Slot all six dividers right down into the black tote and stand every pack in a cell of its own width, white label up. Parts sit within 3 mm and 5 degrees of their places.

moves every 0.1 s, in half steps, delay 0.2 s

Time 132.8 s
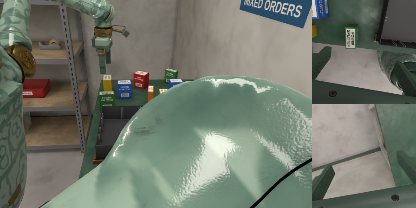C529 R504571265499600500499500600110e442540236 L449583468500600500502500400110e379509471

hold
B501500503
B503501511
B505502522
B508504533
R499498502 L499500502 B511505543
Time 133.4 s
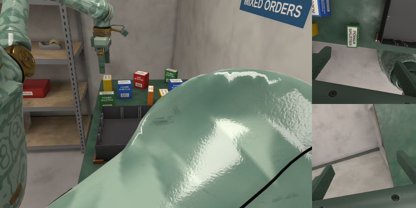C529 R508571270499600500495500600110e447540239 L446583471500600500505500400110e376509472

B513506553
B515506561
B516507567
B518508573
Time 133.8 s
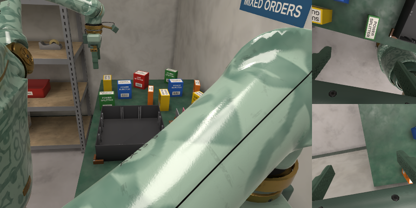C529 R524571295499600500480500598110e469540255 L432583484500600500520500402110e363509474

B519509577
B519509578
B519509580
B519509578
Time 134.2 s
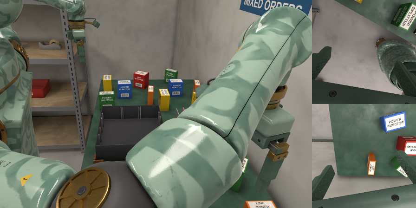C529 R540571337499600499459500591110e496540285 L409583500500600500542500409110e343509475

B518509575
B517508570
B516507565
B515506558
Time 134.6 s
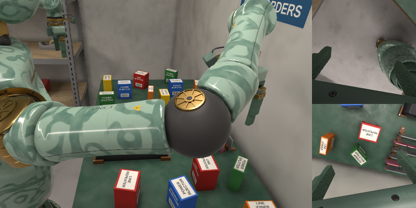C529 R547571381499600499439500579110e515540320 L382583510500600499561499421110e324509470

B513506550
B510504540
B507503529
B504502518
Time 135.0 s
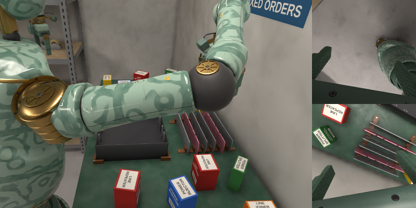C529 R546571411499600499428500569110e524540346 L363583514500600499572499431110e311509465

B502501508
hold
hold
R496500505500488500489
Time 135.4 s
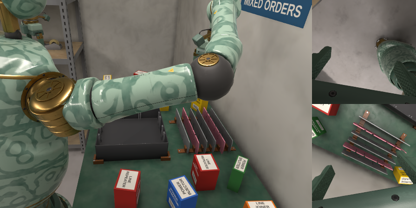C529 R545571417500600499425500567110e525540352 L358583514500600500575499434110e309509464

R491500516500474500460
R483502531500454500500
R478512542501436498462
R477540547501426498500
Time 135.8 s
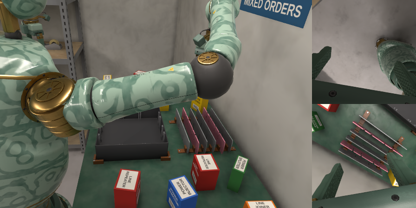C529 R543571420499600499414500551070e525539355 L358583513500600500575500434110e309509464

R477570547500428500485
R484594537502444501500
R489606526502460501495
R492610514502476501500
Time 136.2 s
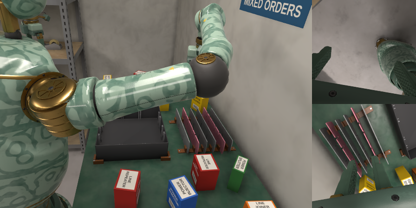C529 R539585430500600499400500503027e526545361 L358583514500600500575500434110e309509464

R493608509500486500500
R496594505501492498500
R499576504502496499500
R500550500502498501500
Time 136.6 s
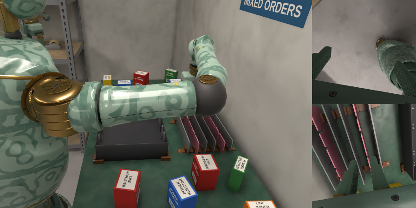C529 R537608433500600499401500489022e527557361 L359583514500600500575500434110e309509464

R499530498
R501514498
hold
R500498500
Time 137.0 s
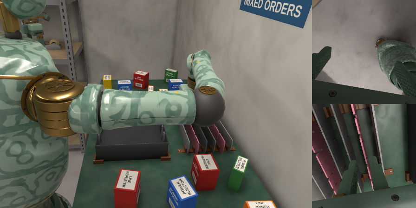C529 R537617433500600500401500488022e527562361 L358583513500600500575500434110e309509464

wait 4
R498496499
hold
R500498500
hold
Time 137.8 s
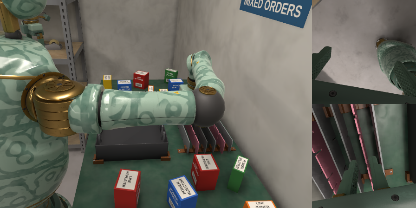C529 R537616433500600500401500488022e527561361 L358583513500600500575500434110e309509464

hold
R498512499
R498528499
R498544499
R499550498
R499540498
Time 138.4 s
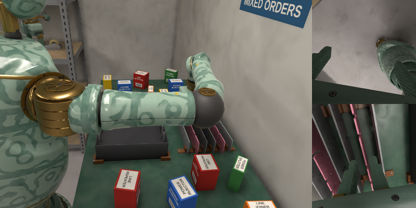C529 R537620433500600500401500488022e527564361 L358583513500600500575500434110e309509464

R500524500500500500478
R498512499
hold
hold
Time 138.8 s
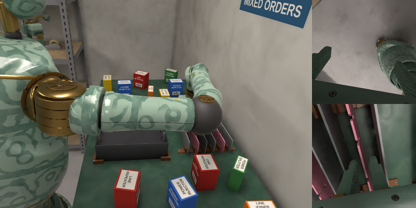C529 R537628433500600499401500488002e527568361 L359583513500600500575500434110e309509464

R500498500
R500482500
R500458500
R499424498
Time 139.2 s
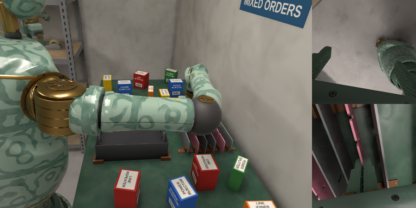C529 R537628433500600499401500488002e527567361 L359583513500600500575500434110e309509464

R495402496500496500500
R476414496500468500500
R454442494498438499500
R440474492498422499500
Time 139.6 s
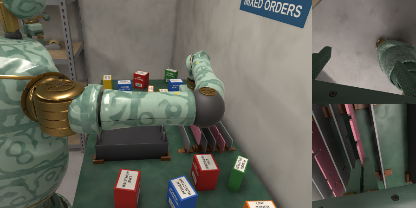C529 R536611433500600500401500485002e527558360 L358583513500600500575500434110e309509464

R436492493498418499500
R436498493499416502500
R436500491499414502500
R438500491500416500500
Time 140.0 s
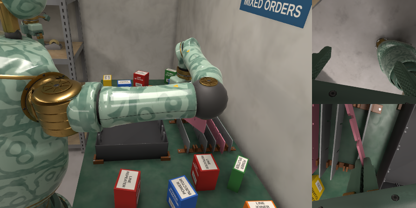C529 R523606431501600499426500432002e527555359 L359583513500600500575500434110e309509464

R436500493500416500500e498486506
R436500493500414500500e498484508
R436498491499414502500e498486508
R436498491499416502500e497486512
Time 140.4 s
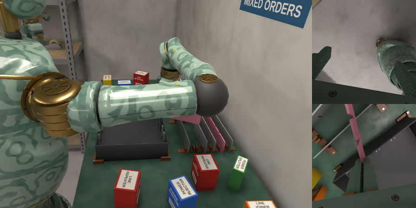C529 R510606430501600500482500402002e527552360 L358583513500600500575500434110e309509464

R436500491500414500500
R436500493500414500500
R436500493500414500500
R436498491500416500500
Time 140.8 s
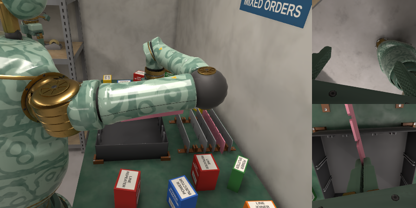C529 R496606428500600500545500410002e526549363 L358583513500600500575500434110e309509464

R436498491500416500500
R438500491500416500500
R440502492498418501500
R446504493498428501500
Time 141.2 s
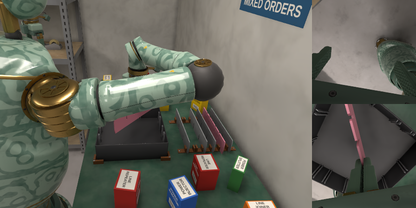C529 R482606426501600500589499455002e525546369 L358583513500600500575500434110e309509464

R454508496500440500500
R468510495502458501500
R483510495499476502500
R492508498499490502500
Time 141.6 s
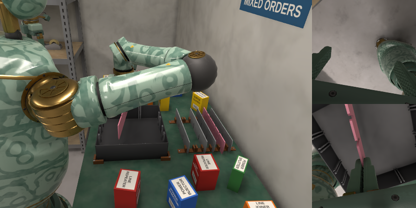C529 R471607425501600500600499504002e523545376 L358583514500600500575500434110e309509464

R498508499
hold
hold
hold
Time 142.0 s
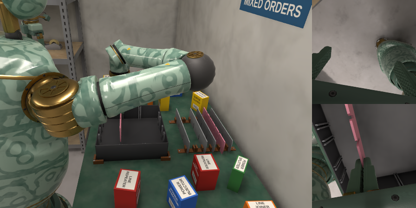C529 R470609425500600499599500511002e523546376 L358583514500600500575500434110e309509464

R501506498
R501516498498498499500
R501526498
R498534499
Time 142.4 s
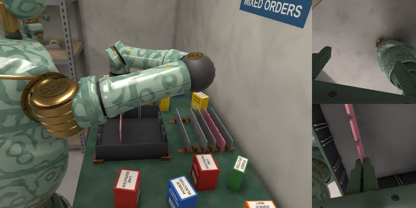C529 R470611425500600499599500512002e523547377 L358583513500600500575500434110e309509464

R498544499
R499550498
R501548498
R501544498
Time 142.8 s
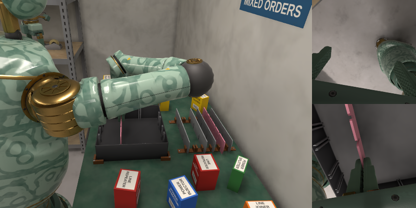C529 R470620425500600498599500512002e523553378 L358583513500600500575500434110e309509464

R500530500
R500518500
hold
hold
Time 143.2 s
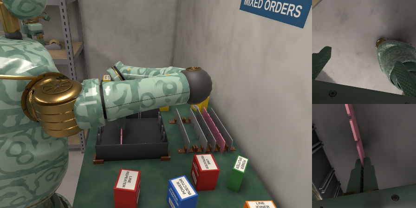C529 R470627424500600499599500512002e523557379 L358583514500600500575500434110e309509464

hold
R500500500500500500517
hold
hold
hold
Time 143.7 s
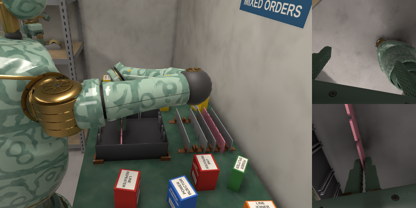C529 R470628425500600499599500512019e523557379 L358583513500600500575500434110e309509464

R498488499
R498470499
R502442499
R511412499
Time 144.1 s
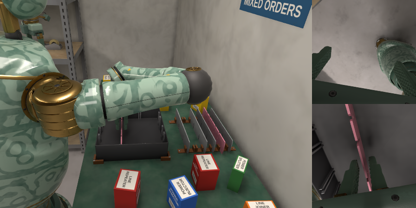C529 R470625425500600499599500512019e523555379 L359583514500600500575500434110e309509464

R538414504
R580446510
R612478514
R625494514
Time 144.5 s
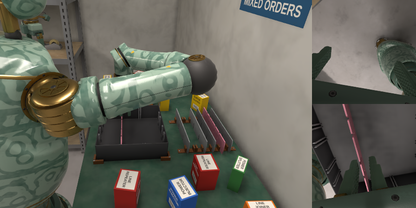C529 R479609426500600499599500512019e525546371 L358583513500600500575499434110e309509464

R627498514
R627500514
R626500516
R626500516
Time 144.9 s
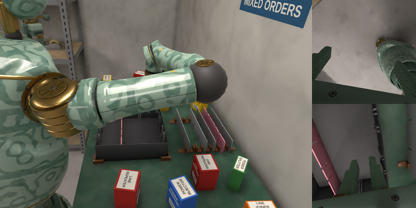C529 R506609429499600498599501512019e526546360 L358583513500600500575500434110e309509464

R627500514
R627500514502502499500
R626504516
R624510516
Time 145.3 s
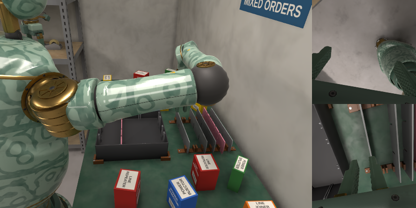C529 R533609432498600499599502511019e526547361 L358583513500600500575500434110e309509464

R615520513
R594530511
R564536507
R534534503
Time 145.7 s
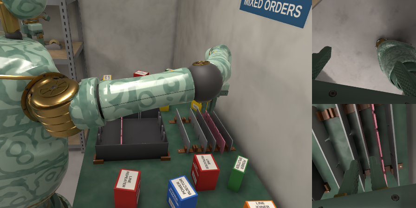C529 R556613435498600499599502511019e525550370 L359583514500600500575500434110e309509464

R512522501
R502510501
hold
hold
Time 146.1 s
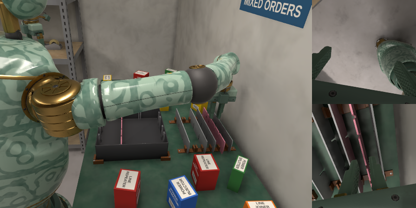C529 R561618435499600499599501511019e525553373 L359583513500600500575500434110e309509464

hold
R500510500
R498524499
R498538499
R501544498
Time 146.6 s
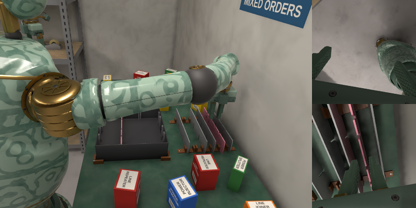C529 R561619435499600499599501511019e525555374 L358583513500600500575500434110e309509464

R501536498
R500522500501500498481
hold
R498502499
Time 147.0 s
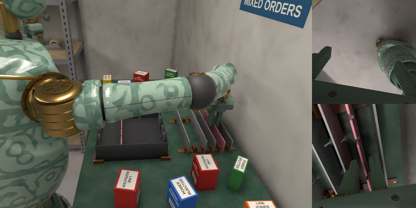C529 R561627435499600499599501511019e525559374 L359583514500600500575500434110e309509464

hold
R501498498
R501484498
R500462500
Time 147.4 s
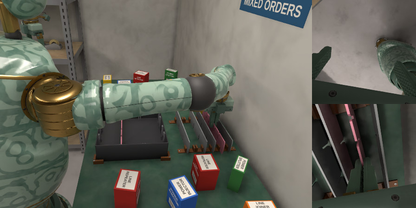C529 R561628435500600499599500511002e525559374 L358583513500600500575500434110e309509464

R498426499
R492404498
R460412493
R424438489
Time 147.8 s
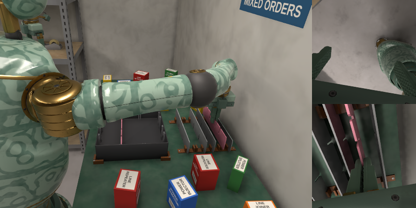C529 R561617435500600499599500511002e525551372 L359583514500600500575500434110e309509464

R400470487e504470455
R386490485
R380500486
R376502484
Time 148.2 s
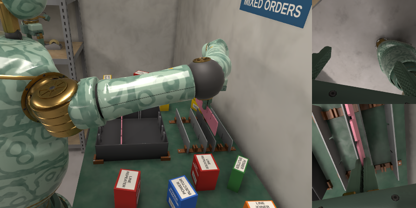C529 R544606433501600499599499511002e526545362 L358583513500600500575500434110e309509464

R376500484
R378500485
R380502486
R381504486
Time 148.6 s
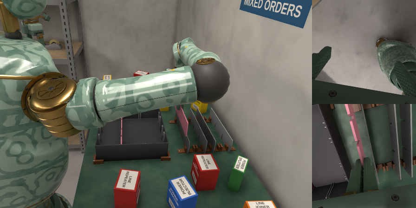C529 R518606430501600500599499511002e526544359 L358583513500600499575500434110e309509464

R397506488
R416508489
R444510493
R466512495
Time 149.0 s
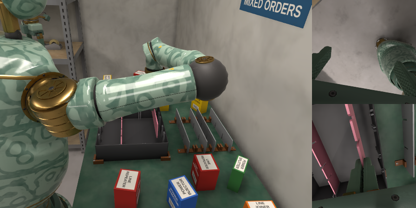C529 R495607428501600500599499511002e525544363 L358583513500600500575500434110e309509464

R484510498499500502500
R494508498
hold
hold
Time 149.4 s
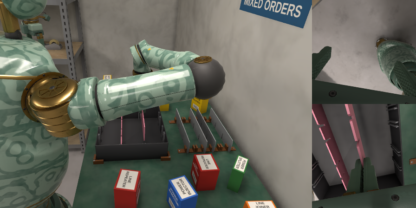C529 R489609427500600499599500511002e525546365 L358583513500600500575500434110e309509464

hold
R500508500
R500516500
R500526500500498500500
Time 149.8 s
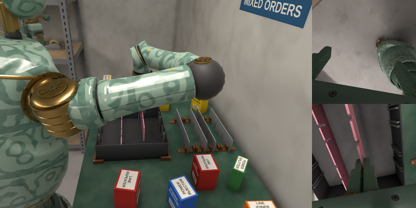C529 R489609427500600499599500511002e526546365 L358583513500600500575500434110e309509464

R500534500
R500544500
R500550500
R499550498
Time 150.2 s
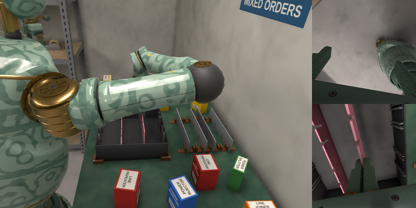C529 R489616427500600499599500512002e526550366 L358583513500600500575500434110e309509464

R499544498
R500530500
R500518500
hold
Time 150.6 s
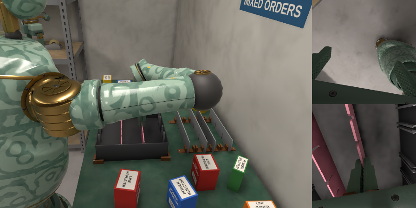C529 R489626427500600499599500512002e526555367 L359583513500600500575500434110e309509464

hold
hold
R500500500500500500517
hold
